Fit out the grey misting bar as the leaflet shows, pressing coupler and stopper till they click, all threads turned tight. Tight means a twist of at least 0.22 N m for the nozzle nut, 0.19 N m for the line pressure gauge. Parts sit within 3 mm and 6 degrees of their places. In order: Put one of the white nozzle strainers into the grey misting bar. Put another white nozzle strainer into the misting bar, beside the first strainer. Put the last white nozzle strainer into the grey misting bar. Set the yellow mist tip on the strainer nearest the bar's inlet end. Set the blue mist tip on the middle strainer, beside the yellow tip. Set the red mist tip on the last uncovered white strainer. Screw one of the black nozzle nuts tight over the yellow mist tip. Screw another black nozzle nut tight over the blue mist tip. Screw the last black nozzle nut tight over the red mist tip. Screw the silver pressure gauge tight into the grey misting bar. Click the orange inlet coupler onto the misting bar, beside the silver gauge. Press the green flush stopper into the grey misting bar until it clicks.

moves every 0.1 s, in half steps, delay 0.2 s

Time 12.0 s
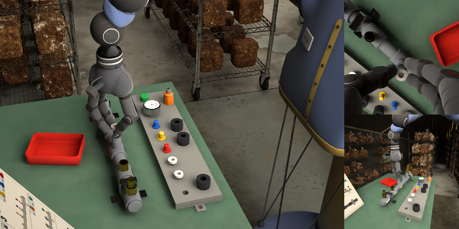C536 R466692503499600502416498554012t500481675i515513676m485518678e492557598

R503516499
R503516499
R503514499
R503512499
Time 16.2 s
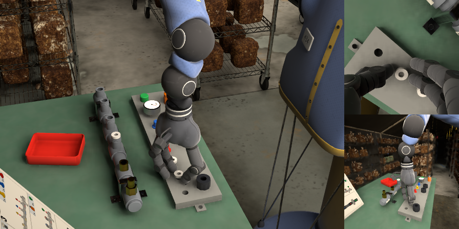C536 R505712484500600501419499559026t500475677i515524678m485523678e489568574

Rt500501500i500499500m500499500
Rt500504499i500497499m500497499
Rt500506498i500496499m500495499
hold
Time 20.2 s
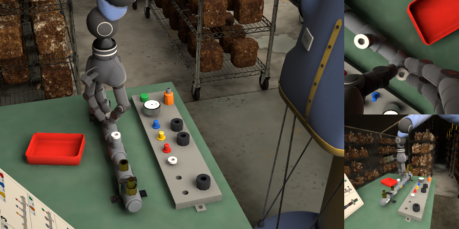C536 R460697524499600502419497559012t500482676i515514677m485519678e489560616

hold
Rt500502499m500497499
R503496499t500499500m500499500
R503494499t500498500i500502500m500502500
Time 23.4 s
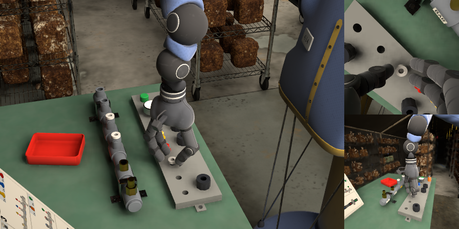C536 R502710497499600502416498554026t500475676i515523678m485524678e489564587

R503504499
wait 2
Rt500504500i500495500m500494499
R500500500
Ri500495500m500495500
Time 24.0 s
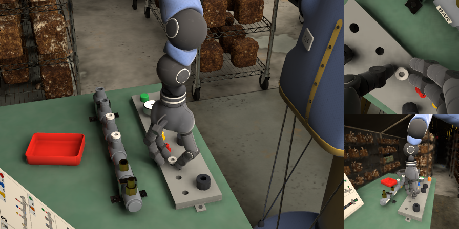C536 R502712497499600502416498554025t500476676i515523678m485524678e488565585

Rt500501500i500501500m500501500
Rt500502499i500498499m500499499
Rt500506499i500496499m500496499
R503496499
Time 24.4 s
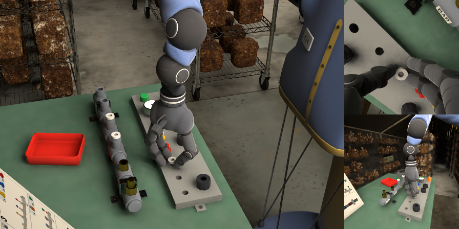C536 R502712497499600502416498553018t500479676i515519678m485519678e488565586

R503490499t500504499m500496499
R503480499t500504499i500498500m500494499
R503472499m500493498
R499458504i500498500
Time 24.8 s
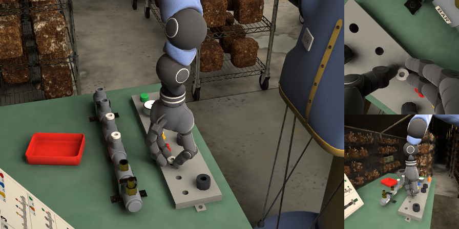C536 R502712497499600502416498554013t500482676i515515677m485519678e488565586

R492440510m500493498
R478432526
R459432542
R447442557e512470575
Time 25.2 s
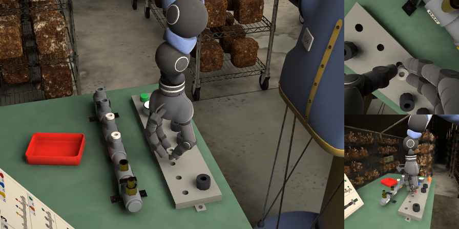C536 R501703498499600502416498554012t500482676i515513677m485519678e491560590

R438452562e512476577
R437464566e508484576
R436470568e505490572
R433474569e504494570
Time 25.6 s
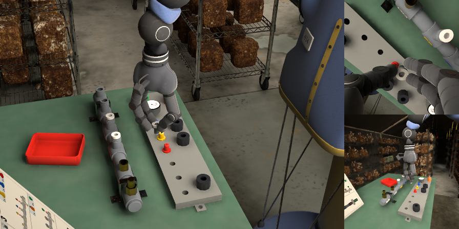C536 R490691509499600501416499554011t500482676i515513677m485518678e494553606

R433480571e505498566
R433486571e504502563
R433490571e502506558
R433496571e501508554
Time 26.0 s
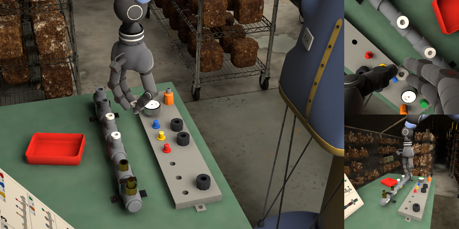C536 R475686524499600501416499554011t500482676i515513677m485518678e495552621

R432500568e488528562
R444508558e476544557
R460516543
R479514522501500503500
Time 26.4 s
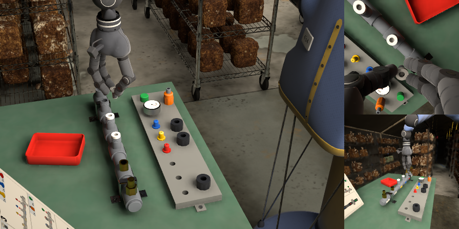C536 R461686540500600501416499553011t500482676i515513677m485518678e495554634

R493504506
R503498499
hold
hold
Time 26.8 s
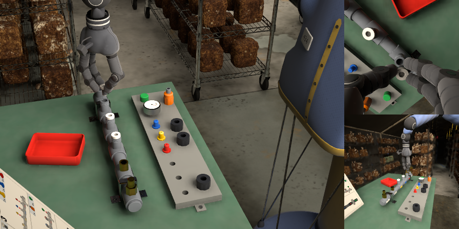C536 R455689546499600501415499553011t500482676i515513677m485518678e493559640

R503502493
R503506486501500503500
R501508485
R502508490
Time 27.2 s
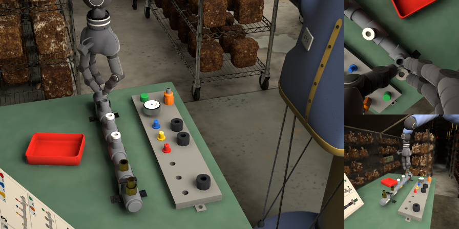C536 R455689546499600501416498553011t500482676i515513677m485518678e493559639

R501510496
R503512499
R503514499
R503514499
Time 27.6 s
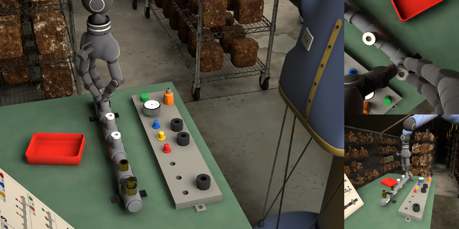C536 R455691544498600502416497553011t500482676i515513677m485518678e492560637

R503516499
R503516499
R503514499
R503510499
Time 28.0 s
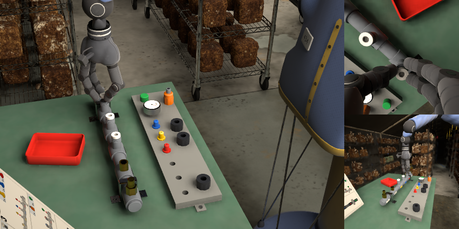C536 R455695544498600502416497553011t500482676i515513677m485518678e490562636

hold
hold
R503498499
hold
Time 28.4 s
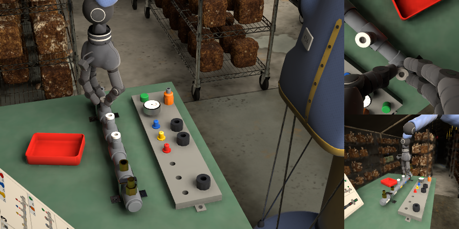C536 R455698544498600502416497553011t500482676i515513677m485518678e489563636

Rt500503499m500494498
R503496499t500501500m500498500
Rt500499500i500501500m500501500
R503494499t500498500i500503500m500502500
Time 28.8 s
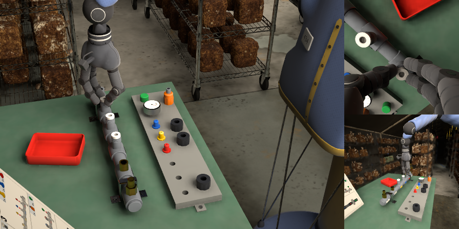C536 R455698544498600502416497553012t500482676i515513677m485518678e489563636

R503494499t500497500i500504500m500503500
R503488499t500496500i500505500m500504500
R503482499i500506501
R503476499i500505501
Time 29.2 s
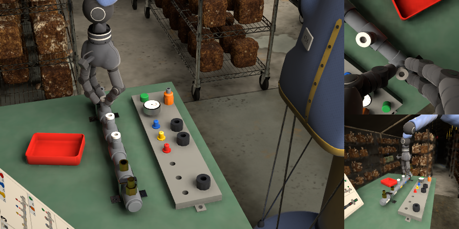C536 R455697544498600502416497553017t500479676i515516677m485521679e489563636

R508472496t500499500i500504501
R526472486500504504500m500500499
R550474476501508509500i500502500
R571484465499510515500e513476482
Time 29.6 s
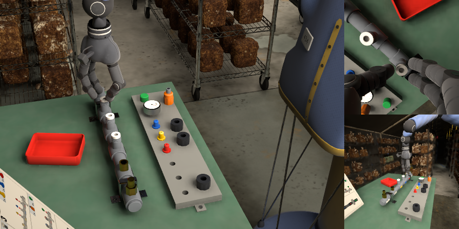C536 R455693544498600502416497553024t500476676i515521678m485524679e491561637

R586496460498512516500e511478472
R593506458496514518500e506484462
R591514457496514518500
R590520459496514518500
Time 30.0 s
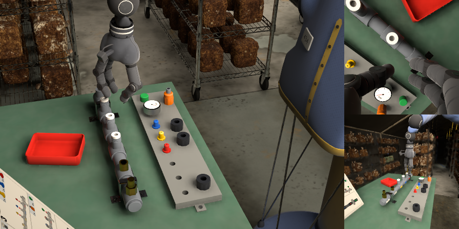C536 R470690536487599502421488560025t500476676i515523678m485523678e494555630

R588526460496514518500
R585536461494514517500e501494406
R577542465494512517500
R554540475495510513500
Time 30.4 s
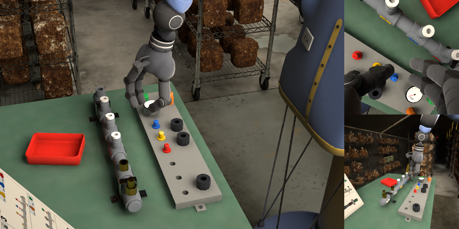C536 R486694529475597501429481568025t500476676i515523678m485523678e494553618

R531534486496508509500
R512520496498506506500
hold
hold
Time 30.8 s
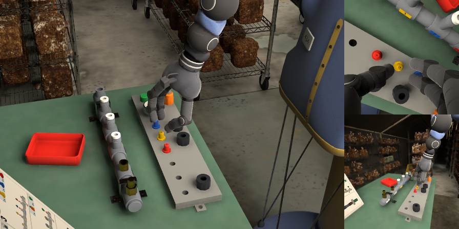C536 R497703524465594500437476574025t500476676i515523678m485523678e494553599

hold
R503498497
hold
hold
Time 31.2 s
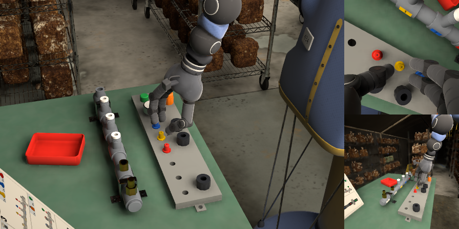C536 R498703524464593500438476575025t500476676i515523678m485523678e494553598

R503498497
hold
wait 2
R496510499
R491522501497498501500
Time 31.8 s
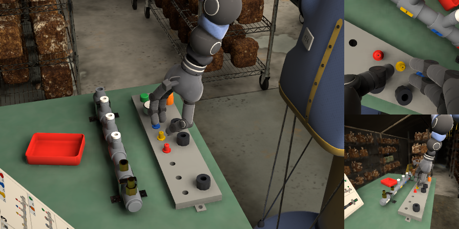C536 R498704523464593500438476575025t500476676i515523678m485523678e494553597

R489528500
R492526499
R494520498
R497512497
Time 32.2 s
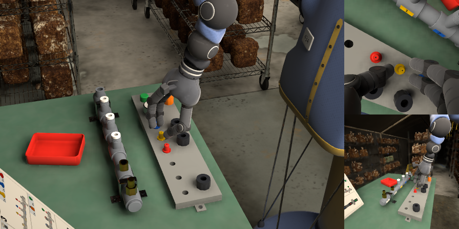C536 R496708523464593499437477574025t500476676i515523678m485523678e492557597

R501504498
hold
R502500501
Rt500498501
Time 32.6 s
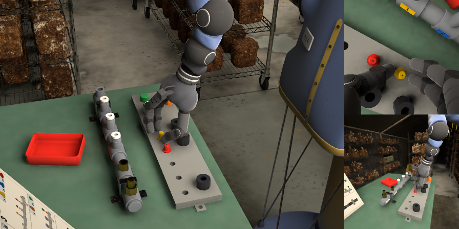C536 R495711523464593499437477574024t500477676i515523678m485523678e490560596

Rt500503500i500496500m500497500
Rm500496500
R502500501t500504500i500496500m500496500
Rt500504500i500496500m500496500
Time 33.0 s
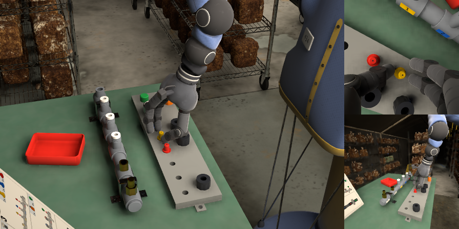C536 R495711523464593498437477575021t500478676i515521678m485522678e490560597

Ri500496500m500496500
Rt500504500i500496500m500496500
Ri500496500m500496500
Rt500504500i500496500m500496500
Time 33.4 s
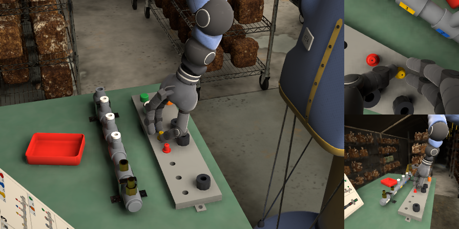C536 R495711524464593499437477574013t500482676i515517678m485518678e490560597

Rt500499500i500495500m500499500
Ri500495500m500501500
Ri500495500
Rt500501500i500500499m500498500
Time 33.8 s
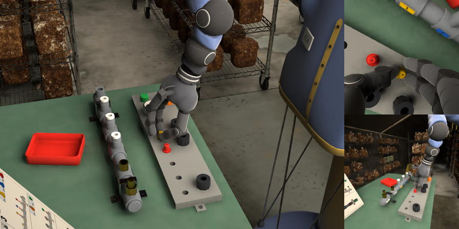C536 R495711523463593499437477574007t500485676i515512678m485515678e490560596

Rt500504499i500499499m500496499
Rt500506498i500498498m500495498
Ri500498499
R501492498m500495498
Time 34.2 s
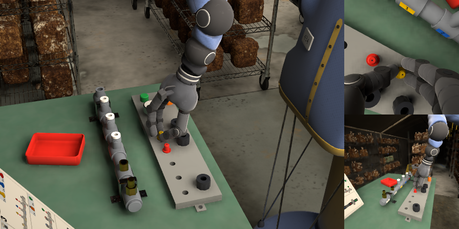C536 R495711523463593499437477574005t500484676i515509677m485515678e490560596

R501486498e509490505
R503478499e512486509
R503472499
R497456497503490499500
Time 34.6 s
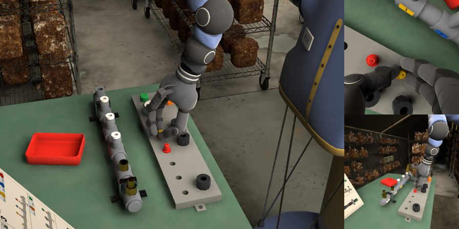C536 R494710523463593499437477574003t500486676i515507676m485515678e491558597

R488440493503480499500
R473430486501470498500
R458430476501464498500e509484578
R442440467500462500500e504494568
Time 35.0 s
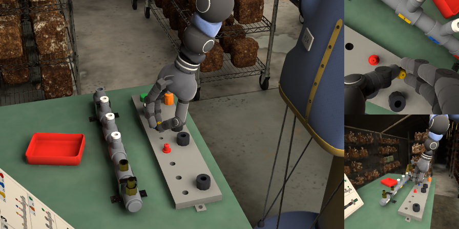C536 R493701523464593497432476570003t500486676i515507676m485515678e494554604

R434454460500462500500e495508554
R430468459499462502500e486520544
R431480461499462502500e483524534
R447494470499468504500e481526527
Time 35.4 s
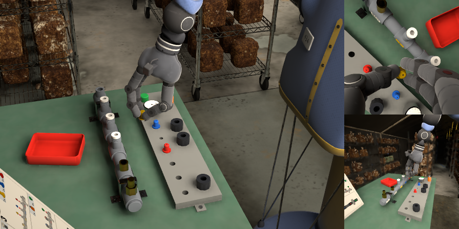C536 R481689516467594488416477549003t500486676i515507676m485515678e495552617

R467504479499474504500
R486504491
R497500497499494502500
hold
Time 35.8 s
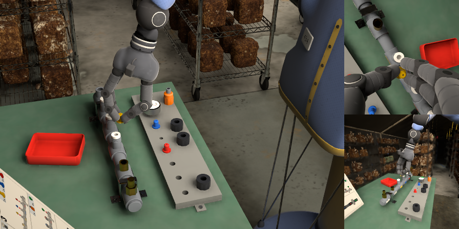C536 R470688510470593480407476527003t500486676i515507676m485515678e492556622

hold
hold
hold
R501500485
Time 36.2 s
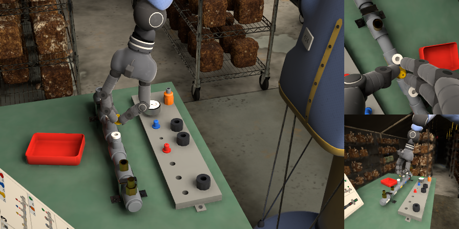C536 R469688510470593479406475525003t500486676i515507676m485515678e492556623

R499502474501502503500
R499504470
R502508473501500503500
R500508483
R501508492
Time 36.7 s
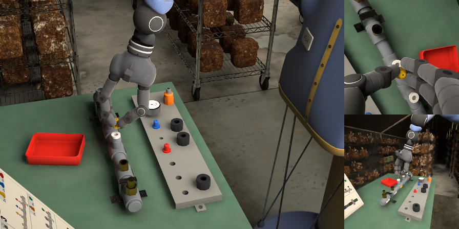C536 R468689505469593480407474525003t500486676i515507676m485515678e491557616

R501508496
R503508497
R503508497502500501500
R503506499
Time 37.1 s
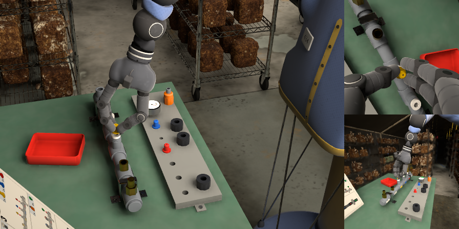C536 R468691503468593480407474525003t500486676i515507676m485515678e490558615

R503504499
hold
R503498499
hold
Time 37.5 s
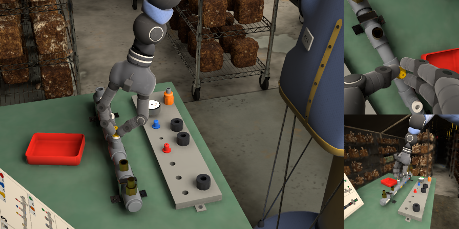C536 R468693503468593481407473525003t500486676i515507676m485515678e489559614

hold
hold
R503496499
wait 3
R503496499t500502499m500497499
Rt500501500m500499500
R503494499t500498500i500502500m500502500
R503492499t500497500i500503500m500503500
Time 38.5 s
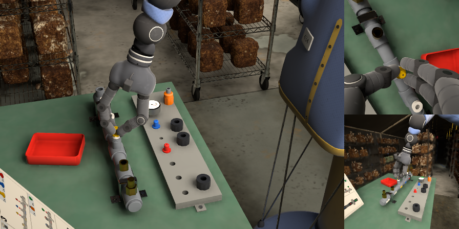C536 R468693503468593481407473525003t500486676i515507676m485515678e489559614

R503488499t500496500i500504500m500503500
R503482499i500504500
R503474499i500507501m500501500e510488508
R506470502500504500500i500507502e514484509
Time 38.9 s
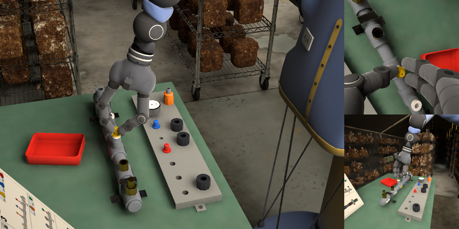C536 R468691503468593481407473525008t500483676i515510676m485517678e490558614

R520474520500522496500t500499501e514482508
R536480541501544492500i500503501
R551496562502564490500
R562514574502576490500
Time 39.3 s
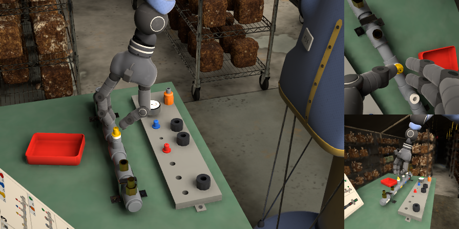C536 R469686505468593482408475531014t500481676i515517678m485518678e493554616

R564528580502584494500e505494474
R563538577503584497500e502496460
R559550569504584501500e494508448
R553558563504584506500e485522437
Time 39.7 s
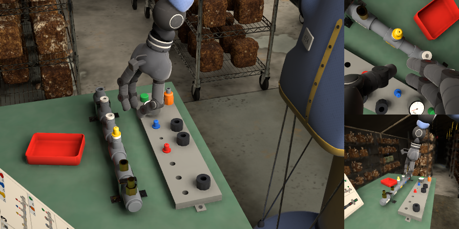C536 R481688521469595499435480573016t500480677i515518678m485518678e495551614

R538558542504572508500e481530431
R522548521504556508500e482530434
R510528508502532505500e488522457
R506510502502512501500
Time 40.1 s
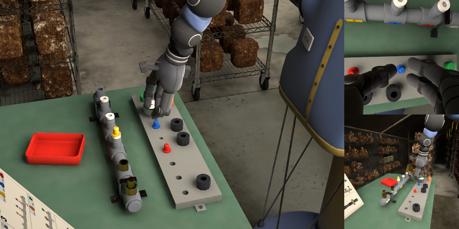C536 R491700534470594517486478597016t500480677i515518678m485518678e493554602

hold
hold
R500510500502500501500
R497524503
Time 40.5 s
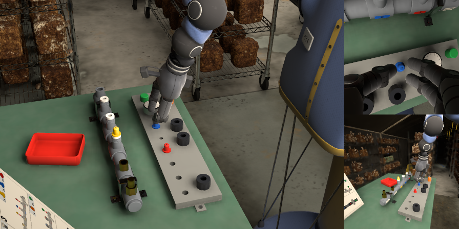C536 R492703535472593523501476597016t500480677i515518678m485518678e492556597

R494530504
R493526506
R496518505
R499512504
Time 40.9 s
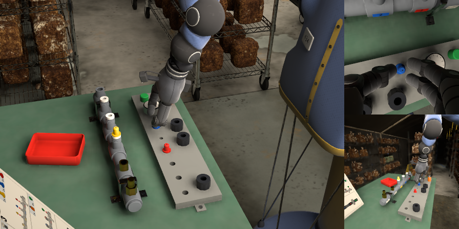C536 R491708536472593524501476597016t500480677i515518678m485518678e490560595

hold
R503500499
Rt500499500
hold
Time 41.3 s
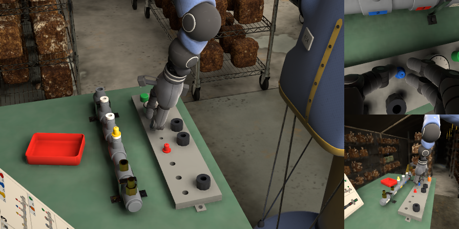C536 R490711537472593523501476597015t500481677i515518678m485518678e488562595

Rt500504500i500496500m500496500
Ri500495500m500495500
R501498498t500504500i500495500m500495500
R501498498t500504500i500495500m500495500
Rt500499500i500495500m500500499
Rt500499500i500495500m500500499
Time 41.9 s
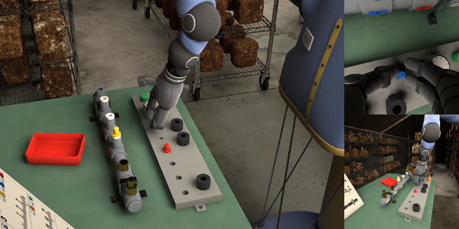C536 R490711537472593523501476597008t500484677i515514678m485515678e488562595

Rt500502499i500499499m500497499
Rt500506499i500499499m500494499
Rt500507497i500498498m500493498
R503492499t500506498
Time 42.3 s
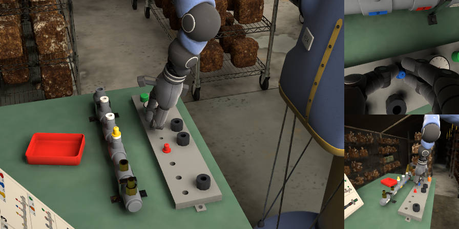C536 R490711537472593524501476597005t500484677i515509678m485515678e488562595

R503486499
R503480499i500499500m500493498
R503472499e511482511
R497456497500490500500e518472526
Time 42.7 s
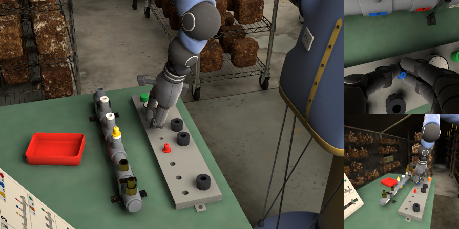C536 R490710537472593523501476597002t500486676i515507676m485514678e489561596

R491442495501478498500e522464543
R478434492499470497500e522466555
R461430483499466497500e520468561
R445440475498462499500e514480554
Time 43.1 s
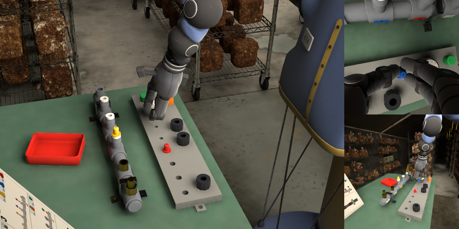C536 R489702537470593521493476597002t500486676i515507676m485514679e493555601

R436452472500462500500
R431466472499462502500
R434478471499462502500
R450492479500466504500
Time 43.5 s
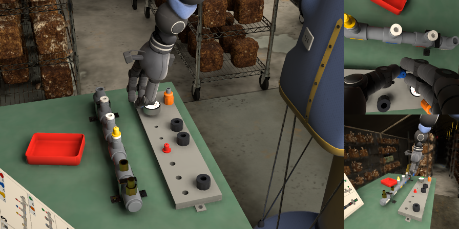C536 R478690532467594512468477592002t500486676i515507676m485514679e496550611

R467502485500474504500
R488504491499486504500
R497500497499494502500
hold
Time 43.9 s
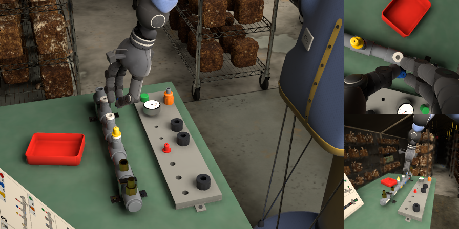C536 R466688528464593504447476581002t500486676i515507676m485514679e495552617

hold
R495500492502502501500
R487502484504500501500
R486506482506500502500e497502467
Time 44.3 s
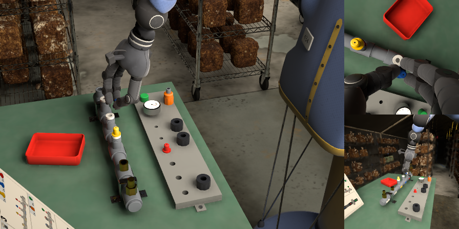C536 R465688527464593503445476580002t500486676i515507676m485514679e494552617

R487508484506500502500
R492508488
R498508495
R500508500
